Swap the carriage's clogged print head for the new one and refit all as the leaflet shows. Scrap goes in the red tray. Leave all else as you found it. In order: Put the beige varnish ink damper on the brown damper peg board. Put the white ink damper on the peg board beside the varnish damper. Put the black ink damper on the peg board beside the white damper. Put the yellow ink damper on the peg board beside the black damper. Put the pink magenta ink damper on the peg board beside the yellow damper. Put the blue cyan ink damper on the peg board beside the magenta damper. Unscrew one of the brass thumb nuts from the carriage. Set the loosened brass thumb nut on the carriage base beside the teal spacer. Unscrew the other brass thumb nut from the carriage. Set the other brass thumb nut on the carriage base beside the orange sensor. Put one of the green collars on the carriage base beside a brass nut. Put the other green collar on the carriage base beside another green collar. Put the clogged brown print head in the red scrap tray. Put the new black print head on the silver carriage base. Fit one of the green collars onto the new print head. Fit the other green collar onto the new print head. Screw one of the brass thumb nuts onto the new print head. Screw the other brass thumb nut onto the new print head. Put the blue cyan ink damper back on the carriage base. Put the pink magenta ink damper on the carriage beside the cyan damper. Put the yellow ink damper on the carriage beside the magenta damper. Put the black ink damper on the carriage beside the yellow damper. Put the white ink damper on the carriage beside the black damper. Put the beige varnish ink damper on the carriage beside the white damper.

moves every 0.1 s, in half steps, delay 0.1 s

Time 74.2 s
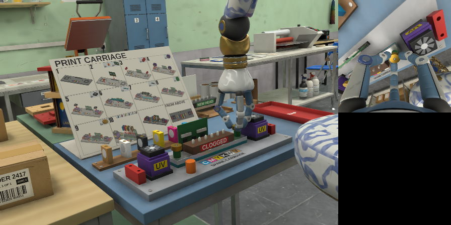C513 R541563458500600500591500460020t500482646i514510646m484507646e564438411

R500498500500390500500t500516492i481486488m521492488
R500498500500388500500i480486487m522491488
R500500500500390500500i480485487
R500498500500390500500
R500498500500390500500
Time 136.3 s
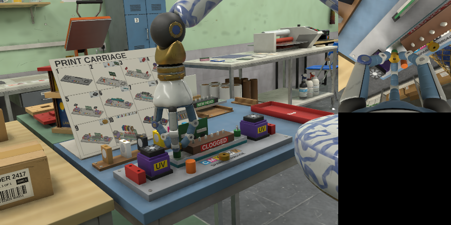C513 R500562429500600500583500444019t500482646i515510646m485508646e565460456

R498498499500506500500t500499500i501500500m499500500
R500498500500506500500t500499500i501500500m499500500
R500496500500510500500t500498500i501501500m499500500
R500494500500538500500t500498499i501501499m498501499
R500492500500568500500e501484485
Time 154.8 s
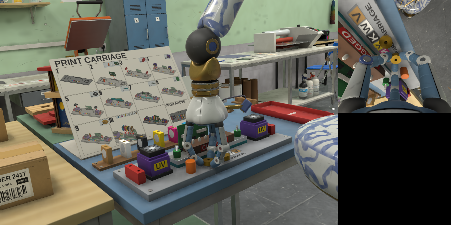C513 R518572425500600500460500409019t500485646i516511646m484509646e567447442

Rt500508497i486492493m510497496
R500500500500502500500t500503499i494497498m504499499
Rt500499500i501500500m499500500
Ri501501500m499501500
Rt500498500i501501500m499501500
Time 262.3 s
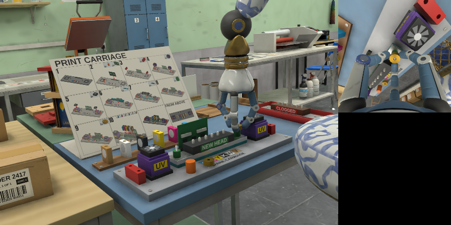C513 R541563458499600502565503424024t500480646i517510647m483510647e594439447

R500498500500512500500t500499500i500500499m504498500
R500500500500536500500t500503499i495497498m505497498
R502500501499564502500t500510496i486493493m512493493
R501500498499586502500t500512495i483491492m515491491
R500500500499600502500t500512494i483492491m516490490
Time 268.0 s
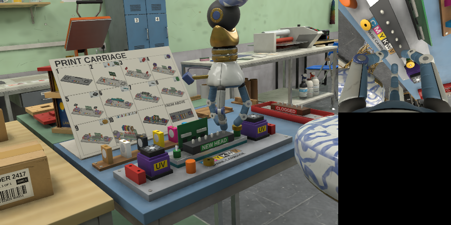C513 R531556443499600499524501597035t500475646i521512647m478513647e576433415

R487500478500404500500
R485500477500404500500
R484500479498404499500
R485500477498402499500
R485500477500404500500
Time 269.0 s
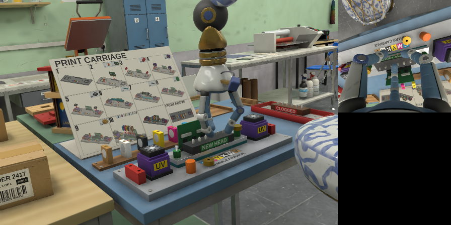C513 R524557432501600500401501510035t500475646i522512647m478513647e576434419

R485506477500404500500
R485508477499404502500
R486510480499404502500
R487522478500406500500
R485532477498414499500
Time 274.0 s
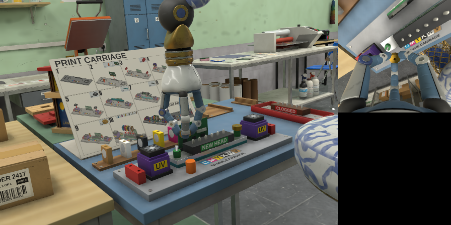C513 R503555428500600500595500469019t500483646i516508646m485509646e568446442

R476516506500466500500
R489512502
R497508501501496503500
hold
hold
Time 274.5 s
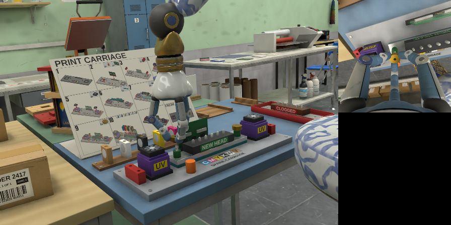C513 R500558429500600500599500484019t500483646i516508646m485509646e565450444

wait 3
R500502500
R500506500504500501500
R501508498506500502500
R501508498
R500510500
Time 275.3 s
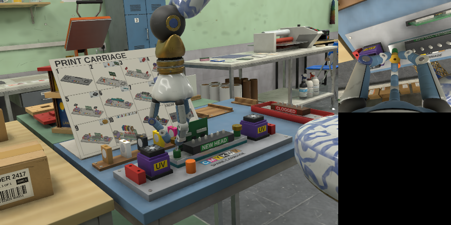C513 R500559429499600503599501484019t500483646i516508646m485509646e564450443

R500512500m517493491
R500510500
R502510501
R502508501
hold
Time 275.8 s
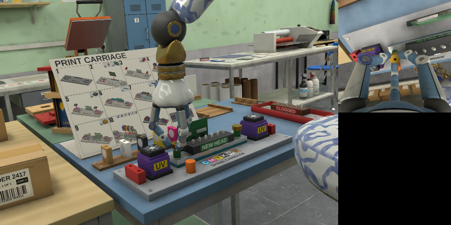C513 R500562429499600503599502484019t500483646i516508646m485509646e563451444

R500498500
hold
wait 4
R502500501499534502500
R502500501499572502500
R502500501499594502500t500513494i481490489m516492492
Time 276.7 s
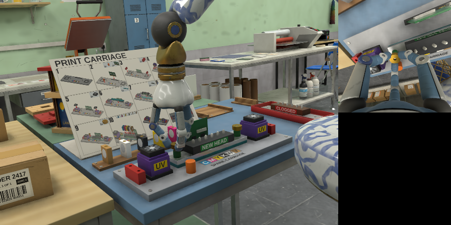C513 R500562429499600503592502460019t500483646i516508646m485509646e563449441

R502500501499606502500
R502500501499612502500
R502500501499612502500
R500500500499612504500
R501500498499612504500
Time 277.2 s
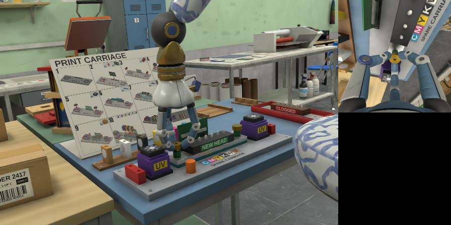C513 R500562429499600503525503403019t500483646i516508646m485509646e561446434

R501502498499612502500
R500502500499610502500
R500500500499612504500
R501502498499612504500
R500502500499612502500
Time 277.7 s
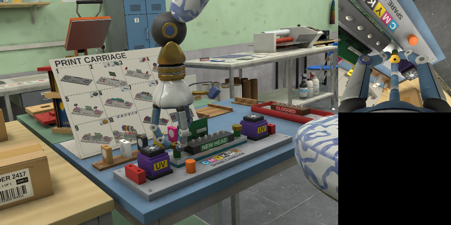C513 R500562429499600503430501429019t500483646i516508646m485509646e560444426

R500502500499612502500
R500502500499612504500
R500502500499612504500t501513494i482491490m515492492
R500502500499610502500
R500502500499610502500
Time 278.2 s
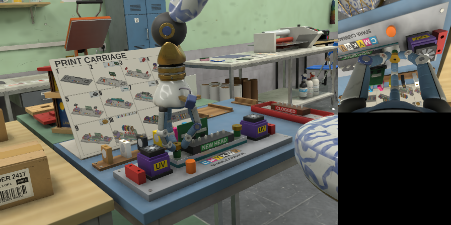C513 R500562429499600502403498525019t500483646i516508646m485509646e558443418

R500502500499612504500
R500502500500612504500
R500502500501612503500
R500502500499612502500
R499502502499612504500
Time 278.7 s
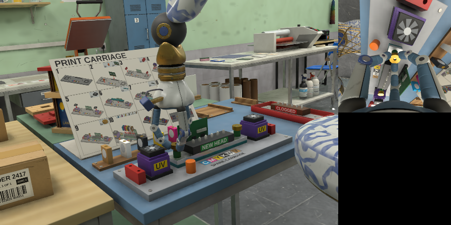C513 R500562429499600503472497596019t500483646i516508646m485509646e556443409

R499502502499610504500
R502502501499610502500
R502502501501610503500
R502502501501612503500
R501502503499610502500
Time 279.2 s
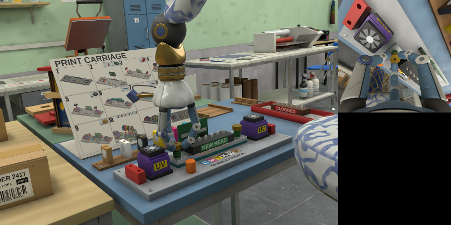C513 R500562429499600503575499566019t500483646i516508646m485509646e554445400

R501502503499602502500
R502502501501584503500
R502502501501550503500
R502502501500518500500
hold
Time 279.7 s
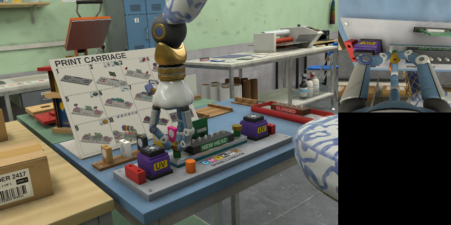C513 R500562429499600503599501511019t500483646i516508646m485508646e552446394

hold
R500500500500500500500
hold
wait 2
R502500501500496500500t501511495i484492491m513494494
R502502501500494500500t500505498i493497497m506497498
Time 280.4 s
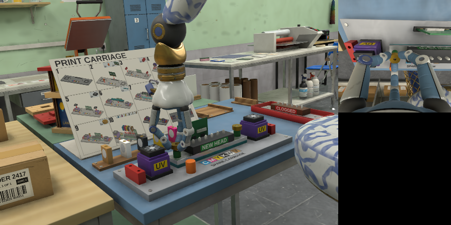C513 R500562429499600503599501511019t500483646i516508646m485509646e552446394

R502502501500494500500t500499500i501500500m500501500
R502500501501488498500t500499500i501500500m499501500
R502496501501462498500t500499500i501501500m499501500
R502494501501432498500t500498500i501501500m498501500
R500494500501408498500i502501500m498501500
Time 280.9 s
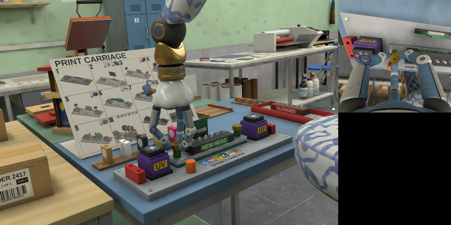C513 R500562429499600503595500532024t500480647i518510647m482509646e553445397

R500496500501396496500t500498499
R500498500501392496500t500499500m500501500
R499498502501390498500m500501500
R499498502499390497500i501501500m499501500
R500500500500390496500t500499500
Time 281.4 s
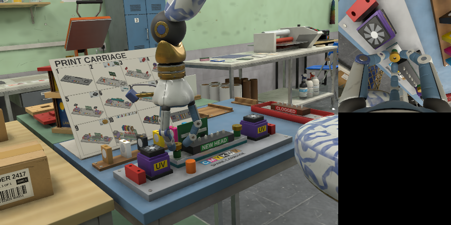C513 R500561429499600503527497596028t500478646i519511647m481511646e556443405

R500500500501390496500
R500500500501388498500
R502498501499390497500
R500498500501390496500
R500500500501390496500
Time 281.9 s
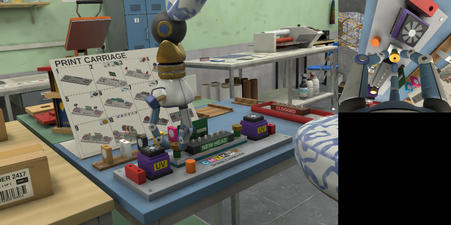C513 R500561429499600503439497580030t500477646i520511647m480511646e557443412

R500500500501390496500
R500498500499390497500
R500498500499390497500
R500500500501390496500
R500500500501388496500
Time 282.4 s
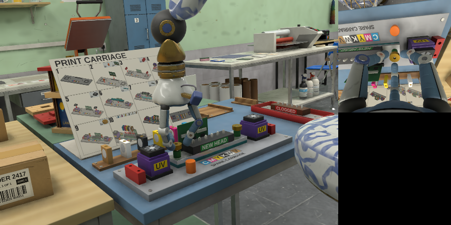C513 R500561429499600503402499479030t500477646i520511647m480511646e559443421

R500500500501390498500
R502500501501390498500
R500500500501388496500
R500498500501390496500
R500498500501390498500
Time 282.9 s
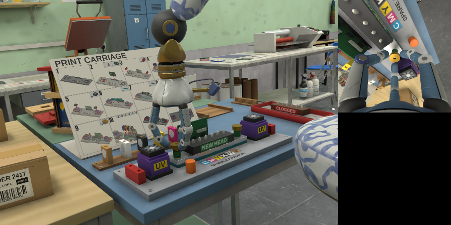C513 R500561429499600503468503405030t500477646i520511647m480511646e561445430

R502500501501390498500
R500500500501390498500e505508526
R500500500501392498500
R500504500501402498500
R500508500501418498500
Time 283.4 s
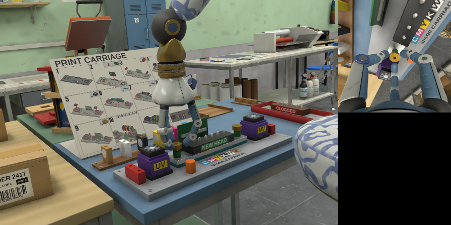C513 R500561429499600503555503417030t500477646i520511647m480511646e563446436

R500506500501450498500
hold
hold
hold
R500500500500502500500t500504500i495498500m504498500
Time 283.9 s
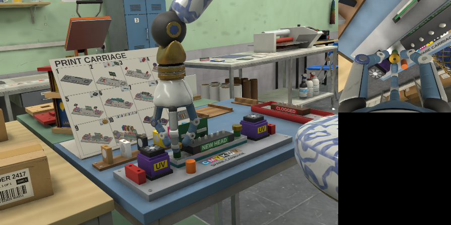C513 R500562429499600503583502444030t500477646i520511647m480511646e563449440

R500500500500504500500
R500500500500506500500t500504500i495497500m504498500
R500500500500512500500t500505500i495497500m500500499
R500500500499538502500t500502499i497498498m503498498
R500500500499568502500t500506497i491495495m510494496
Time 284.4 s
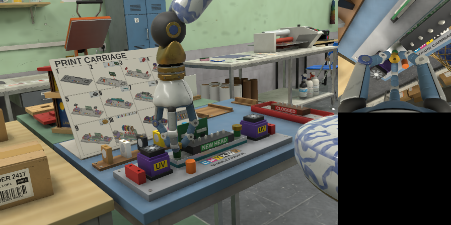C513 R500562429499600503574503433022t500481647i516509647m483510646e562448438

R501500498499590502500t500509495i486493492m513492494
R501500498499604502500t500511495i485493492m514492493
R500498500499610502500t500512495i483492491m514492493
R500498500499610502500t500513494i482491490m516491492
R500500500499612504500m516491491
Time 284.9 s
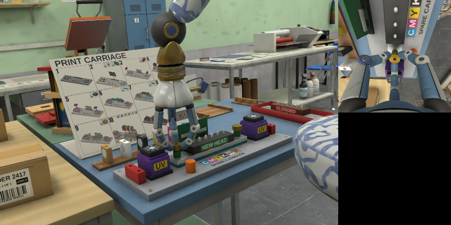C513 R500562429499600503500503400020t500482646i516508646m485509646e561446432

R500498500499610504500
R501498498499610502500i481491490
R500500500499610502500
R500500500499610504500
R500500500499612504500
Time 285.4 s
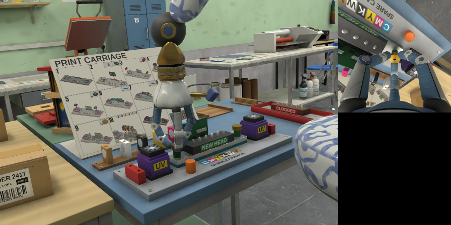C513 R500562429499600502410500457019t500482646i515508646m485508646e559444422

R500500500499610502500
R500500500499610502500
R500500500499610502500
R500500500499610504500
R500500500500610504500m516493492
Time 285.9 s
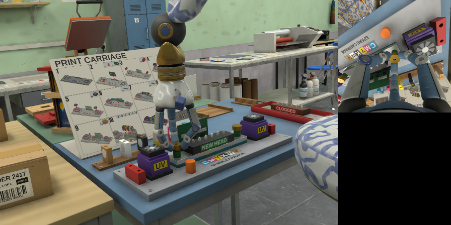C513 R500562429499600502411498546019t500482646i515508646m485508646e557443416

R500500500501612503500
R500500500499612502500
R500500500499610504500
R500500500500610504500
R500500500501610503500
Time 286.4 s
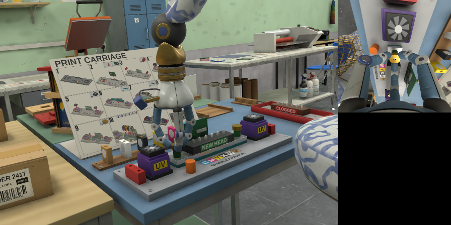C513 R500562429499600502493498600019t500483646i515509647m485509646e556443408

R500500500499610502500
R500500500499610504500
R500500500500610504500
R500500500501608503500
R500500500499600502500
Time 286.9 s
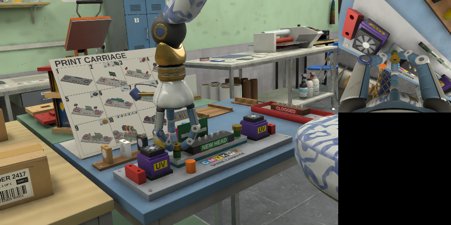C513 R500562429499600503582499558019t500483646i515509647m485509646e554445400

R502498501499584502500
R502500501499550502500
hold
R502498501500502500500
hold
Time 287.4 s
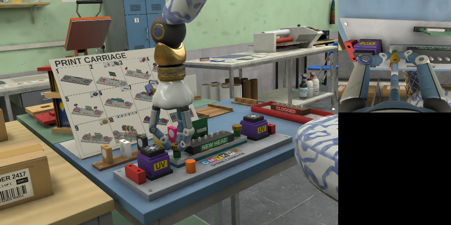C513 R500562429499600502599501512019t500483646i515509647m485509646e552447395

hold
R500500500502498501500t500509496i485493492m512495494
R500500500502494501500t500503499i495498498m504498498
R502498501500494500500t500499500i501500500m499500500
R502498501500488500500t500499500i501500500m499501500
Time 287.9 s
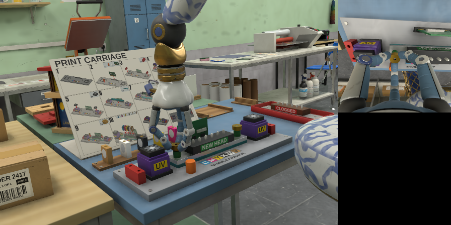C513 R500562429499600503599501514022t500481646i516509647m484509646e552446395

R500496500501462498500t500499500i501501500m499501500
R500492500501432498500t500498500i502501500m499502500
R500492500501408498500m498502500
R500496500501396496500i502501499
R500498500501392496500
